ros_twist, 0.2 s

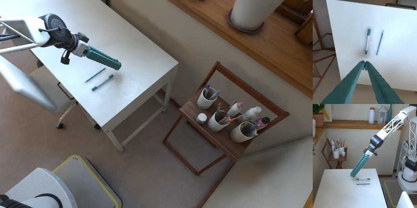R 832 282 79, 50 0 -87, -1 100 0, 0. Camera 536 -279 873, 33 27 -91, 70 -71 5

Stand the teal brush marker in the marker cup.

twist: {linear: {x: 0.004, y: -0.003, z: -0.071}, angular: {x: 0.00, y: 0.00, z: 0.00}}
gripper: {position: 0.000}
